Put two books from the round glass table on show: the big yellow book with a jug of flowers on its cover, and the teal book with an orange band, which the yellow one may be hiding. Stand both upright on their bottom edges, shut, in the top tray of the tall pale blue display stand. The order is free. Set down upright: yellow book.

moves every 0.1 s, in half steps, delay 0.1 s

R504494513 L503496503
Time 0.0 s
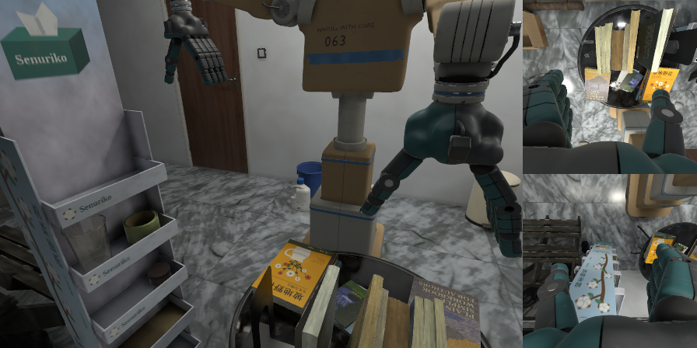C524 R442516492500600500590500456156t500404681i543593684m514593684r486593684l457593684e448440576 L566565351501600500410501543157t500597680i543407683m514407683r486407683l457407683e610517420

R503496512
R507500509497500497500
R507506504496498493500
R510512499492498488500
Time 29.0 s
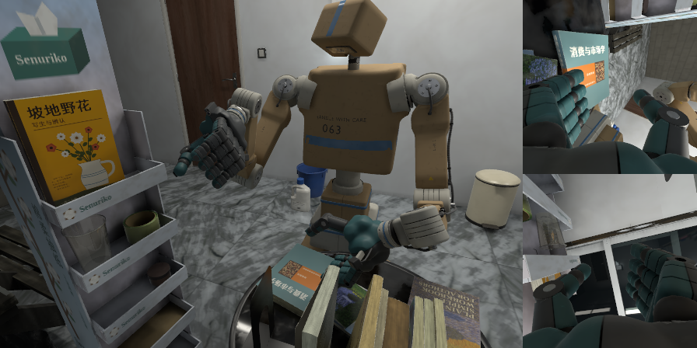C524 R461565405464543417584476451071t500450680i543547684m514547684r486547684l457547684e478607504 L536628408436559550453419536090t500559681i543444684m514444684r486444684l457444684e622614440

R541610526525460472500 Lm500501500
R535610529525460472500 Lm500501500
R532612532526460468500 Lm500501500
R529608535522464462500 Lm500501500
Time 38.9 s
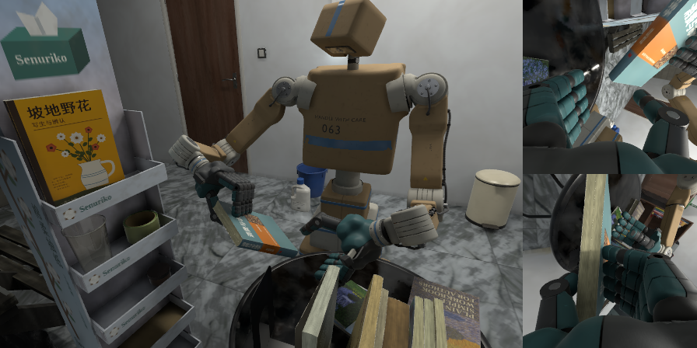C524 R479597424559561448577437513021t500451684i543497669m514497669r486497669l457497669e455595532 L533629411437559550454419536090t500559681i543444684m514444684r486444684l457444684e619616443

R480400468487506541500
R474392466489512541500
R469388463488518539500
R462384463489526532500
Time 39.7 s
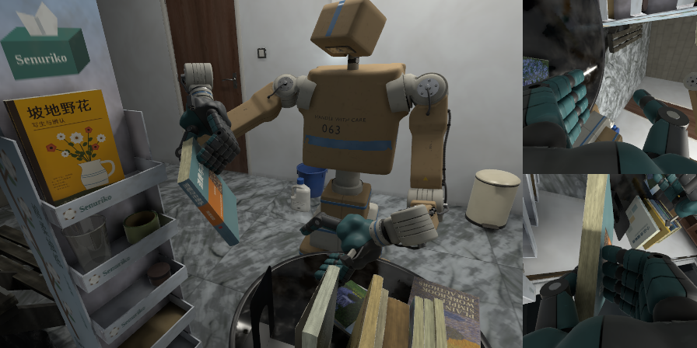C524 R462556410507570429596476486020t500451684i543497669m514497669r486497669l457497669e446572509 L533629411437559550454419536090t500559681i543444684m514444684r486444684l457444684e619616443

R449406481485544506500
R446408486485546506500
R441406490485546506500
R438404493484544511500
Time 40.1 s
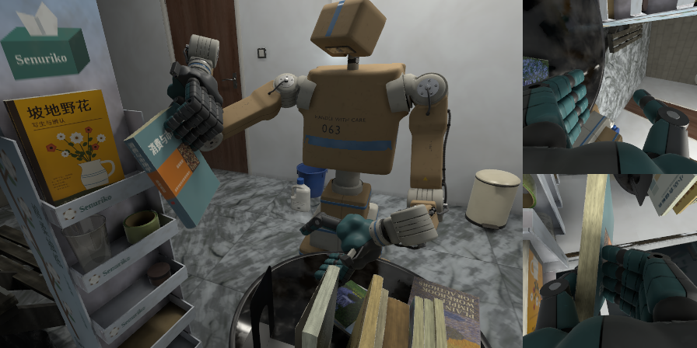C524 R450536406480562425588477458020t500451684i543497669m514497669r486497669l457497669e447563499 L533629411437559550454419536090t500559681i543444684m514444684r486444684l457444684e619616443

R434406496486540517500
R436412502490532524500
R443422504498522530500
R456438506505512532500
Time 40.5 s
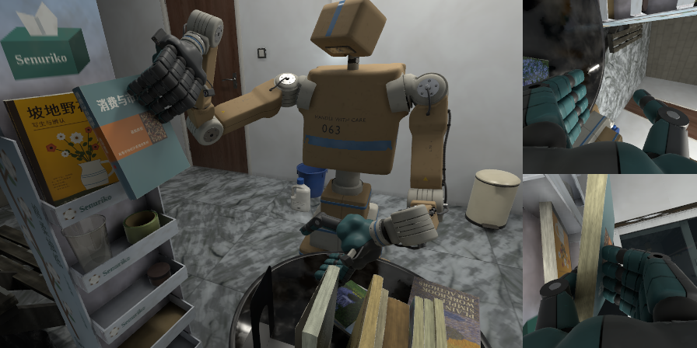C524 R435518406455553428578485440020t500451684i543497669m514497669r486497669l457497669e450555490 L533629411437559550453419536090t500559681i543444684m514444684r486444684l457444684e619616443

R468454505509506531500
R478468504510502526500
R487476504508500521500
R495486504504500513500
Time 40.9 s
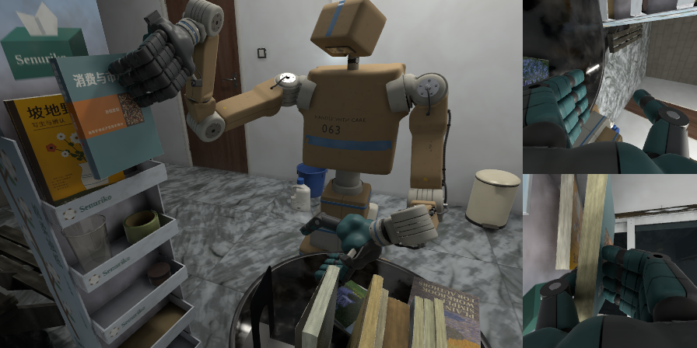C524 R429511407444549433578504438020t500451684i543497669m514497669r486497669l457497669e452552486 L533629411437559550454419536090t500559681i543444684m514444684r486444684l457444684e619616443

hold
hold
hold
R505492503499500504500
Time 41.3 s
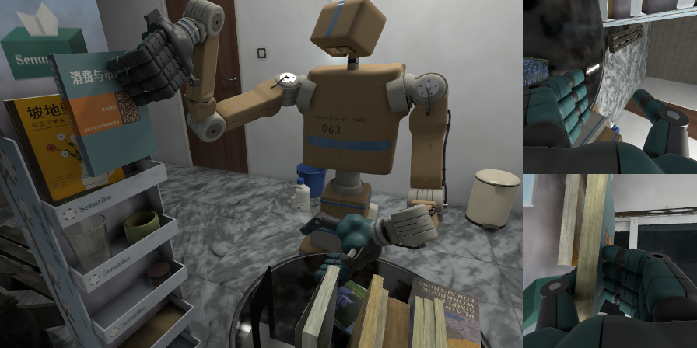C524 R429511407443549433578505438020t500451684i543497669m514497669r486497669l457497669e452552485 L533629411437559550454419536090t500559681i543444684m514444684r486444684l457444684e619616443

hold
R500498506
R493508512499504504500
R487518520502506506500
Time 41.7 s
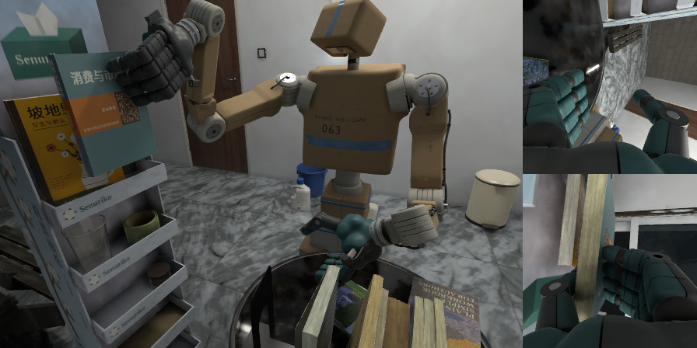C524 R427513408441548435577507436020t500451684i543497669m514497669r486497669l457497669e452554487 L533629411437559550454419536090t500559681i543444684m514444684r486444684l457444684e619616443

R486526523502506506500
R489532520501506504500
R495538512
R502540506
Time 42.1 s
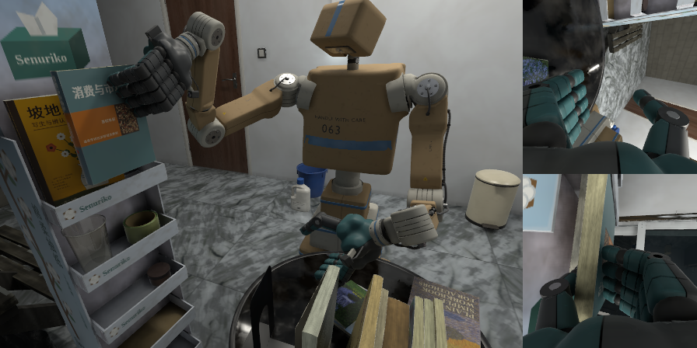C524 R425521411439548437575509434020t500451684i543497669m514497668r486497669l457497669e450560491 L533629411437559550454419536090t500559681i543444684m514444684r486444684l457444684e619616443

R503538503
R503530503
R503524503
R503514503
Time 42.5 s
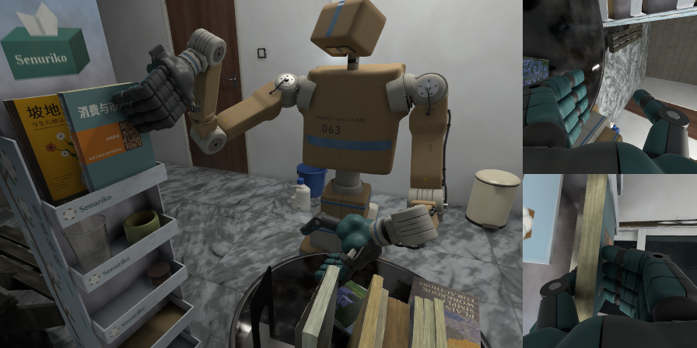C524 R425529411439548437575509434020t500451684i543497669m514497668r486497669l457497669e451567495 L533629411437559550454419536090t500559681i543444684m514444684r486444684l457444684e619616443

hold
hold
hold
R505494503
R505498503
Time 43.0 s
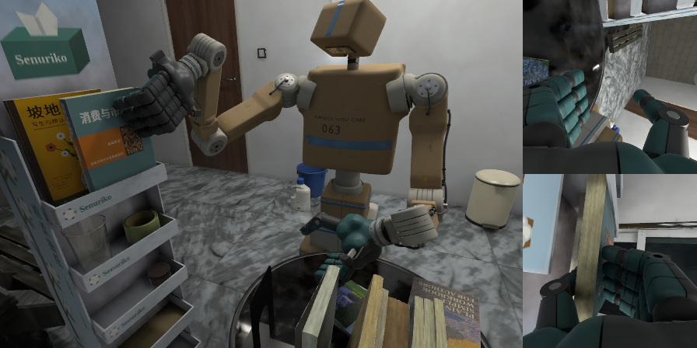C524 R425531411439548437575509434020t500451684i543497669m514497668r486497669l457497669e451568495 L533629411437559550454419536090t500559681i543444684m514444684r486444684l457444684e619616443

R503502503
R503502503
R503502503
R504502501
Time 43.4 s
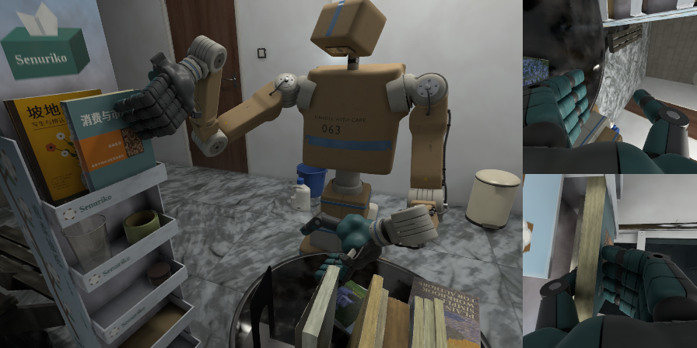C524 R425532411439548437575509434020t500451684i543497669m514497668r486497669l457497669e451569496 L533629411437559550454419536090t500559681i543444684m514444684r486444684l457444684e619616443

R504504501
R503494503
hold
hold
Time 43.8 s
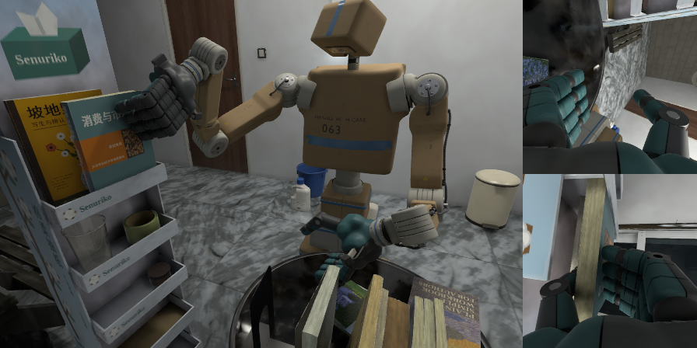C524 R425533411439548437575509434020t500451684i543497668m514497668r486497668l457497668e451570496 L533629411437559550454419536090t500559681i543444684m514444684r486444684l457444684e619616443

R502494501499500502500
hold
hold
Rt500489499i500513507m500513507r500513507l500513507
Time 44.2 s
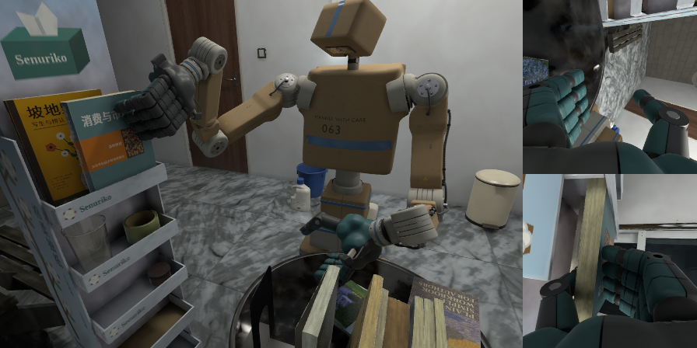C524 R425533411438547437575509434020t500451684i543497668m514497668r486497668l457497668e451570496 L533629411437559550454419536090t500559681i543444684m514444684r486444684l457444684e619616443

Rt500482498
Rt500479497i500514507m500514507r500514507l500514507
R502500501502500499500t500478496i500514506m500514506r500514506l500514506
Rt500482496i500512505m500512505r500512505l500512505
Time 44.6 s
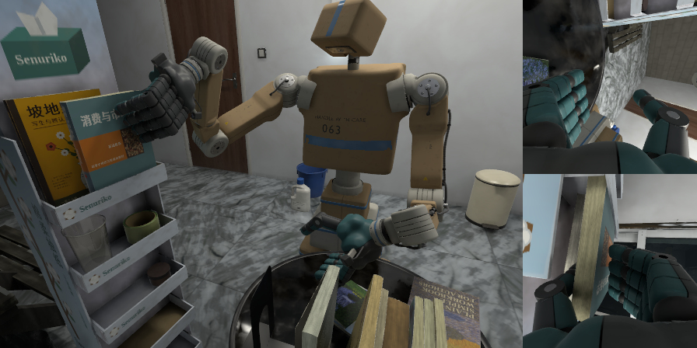C524 R425532411438548437575509434056t500433682i543514677m514514677r486514677l457514677e451570496 L533629411437559550454419536090t500559681i543444684m514444684r486444684l457444684e619616443

R502498501500500500500t500489498i500509504m500509504r500509504l500509504
Rt500493499i500504502m500504502r500504502l500504502
Ri500501501m500501501r500501501l500501501
hold
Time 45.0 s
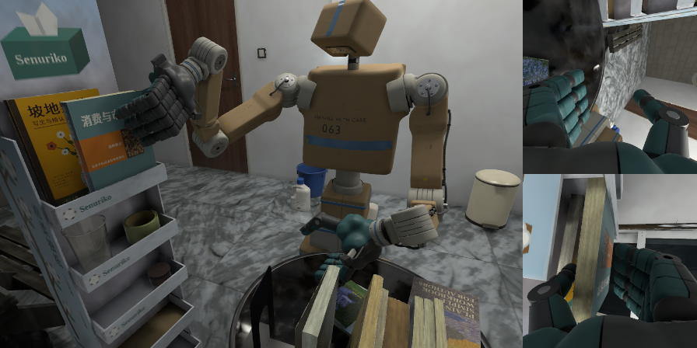C524 R425533411438547437575509434068t500427681i543520680m514520680r486520680l457520680e451570496 L533629411437559550454419536090t500559681i543444684m514444684r486444684l457444684e619616443

hold
R504488505498500501500
R505478509496500501500
R505468511495500504500
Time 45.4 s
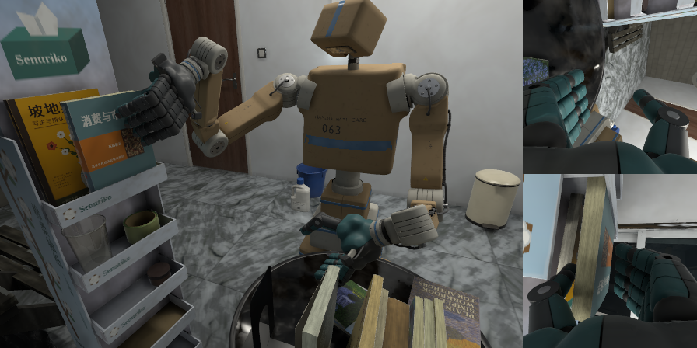C524 R425531411438546436575509434068t500426681i543520680m514520680r486520680l457520680e451569497 L533629411437559550454419536090t500559681i543444684m514444684r486444684l457444684e619616443

R506462513495500506500
R510456514493500506500i500500501m500500501r500500501l500500501
R512450513491500505500i500499502m500499502r500499502l500500502
R511440516490500507500i500499502m500499502r500499502l500499502
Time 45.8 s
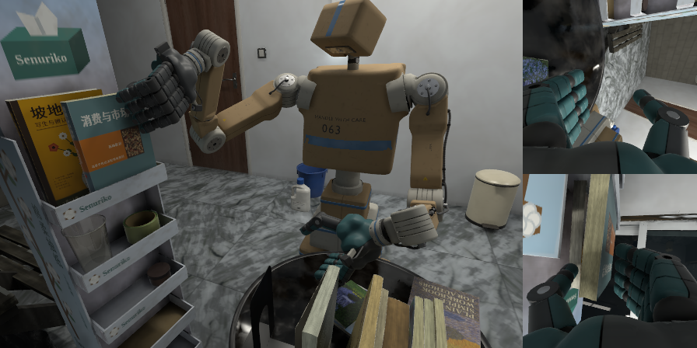C524 R426523414437541434574508434070t500424681i543520681m514520681r486520681l457520681e449565497 L533629411437559550454419536090t500559681i543444684m514444684r486444684l457444684e619616443

R511434518488500510500i500499502m500499502r500499502l500499502
R518428518484500511500
R529426513481500512500i500500501m500500501r500500501l500500501
R552436500481500514500
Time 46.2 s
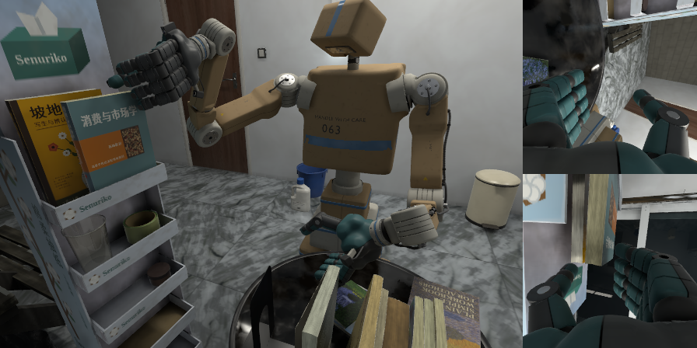C524 R431506417434526430574506433069t500424681i543520683m514520683r486520683l457520683e447559497 L533629411437559550454419536090t500559681i543444684m514444684r486444684l457444684e619616443

R575452487481500514500
R587472477482502511500
R589486476486502510500
R587498483490500509500
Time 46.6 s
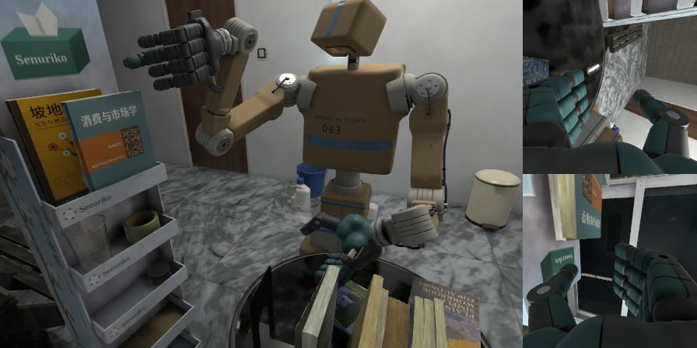C524 R446501413432514428573504432069t500424681i543520683m514520683r486520683l457520683e464567478 L533629411437559550454419536090t500559681i543444684m514444684r486444684l457444684e619616443

R581506493491500507500
R570510499491502505500
R565512500493502504500
R558510500495502506500
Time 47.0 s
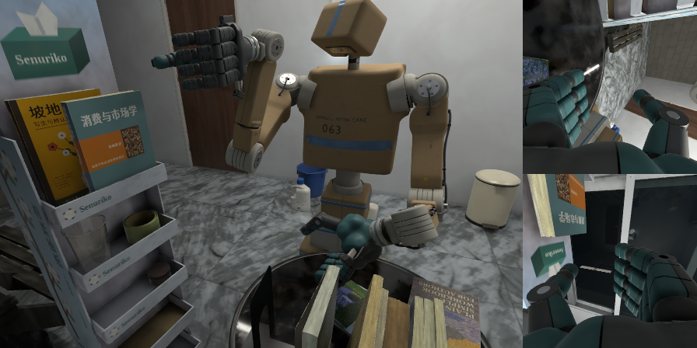C524 R461504412432507427573503432069t500424681i543520683m514520683r486520683l457520683e489579466 L533629411437559550454419536090t500559681i543444684m514444684r486444684l457444684e619616443

R548508501
R528504502
R509500502498500501500
hold
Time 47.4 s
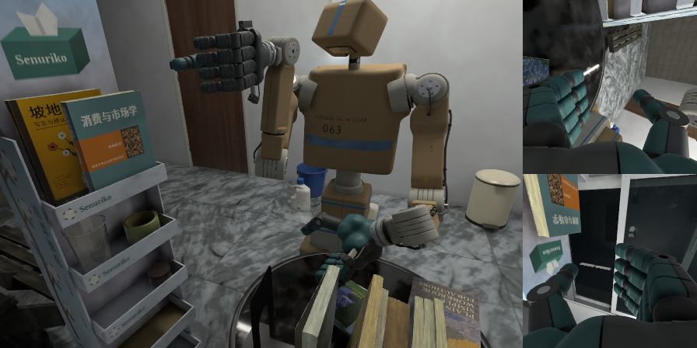C524 R468505412432505427573503432069t500424681i543520683m514520683r486520683l457520683e504583464 L533629411436559550454419536090t500559681i543444684m514444684r486444684l457444684e619616443

hold
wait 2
R501498504
R499500504
R499500504
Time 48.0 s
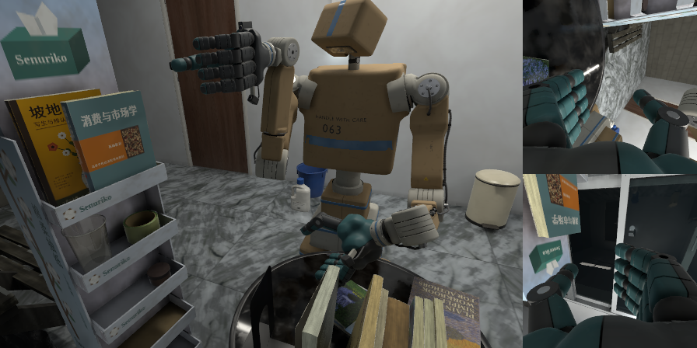C524 R468505412432504427573503432069t500424681i543520683m514520683r486520683l457520683e504583464 L533629411436559550454419536090t500559681i543444684m514444684r486444684l457444684e619616443

hold
hold
hold
hold
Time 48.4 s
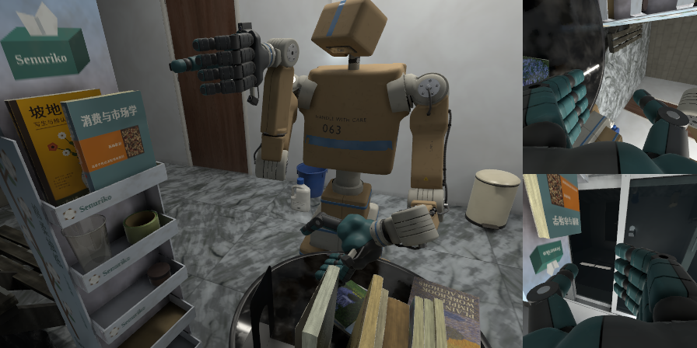C524 R468505412432504427573503432069t500424681i543520683m514520683r486520683l457520683e504584464 L533629411437559550454419536090t500559681i543444684m514444684r486444684l457444684e619616443

hold
hold
hold
hold
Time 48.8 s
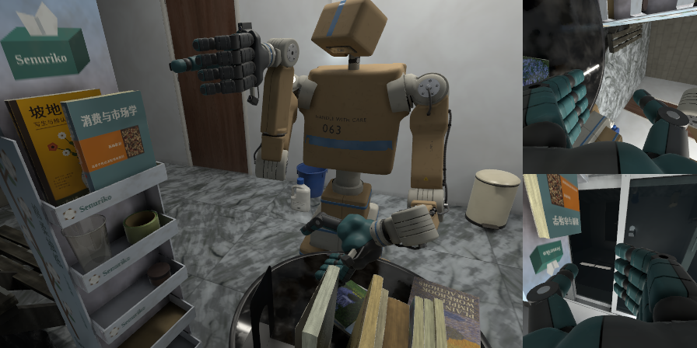C524 R468505412432504427573503432069t500424681i543520683m514520683r486520683l457520683e504584464 L533629411437559550454419536090t500559681i543444684m514444684r486444684l457444684e619616443

hold
hold
hold
hold
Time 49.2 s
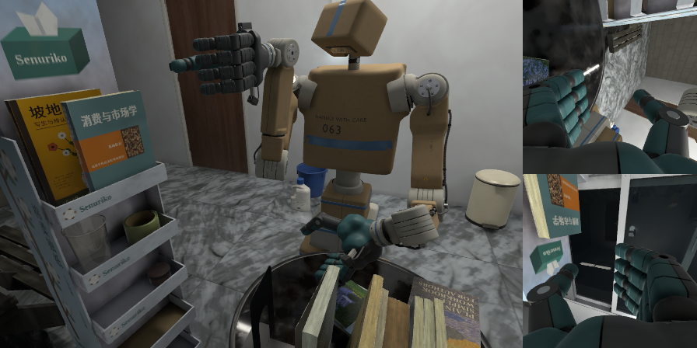C524 R468505412432504427573503432069t500424681i543520683m514520683r486520683l457520683e504584464 L533629411437559550454419536090t500559681i543444684m514444684r486444684l457444684e619616443

done
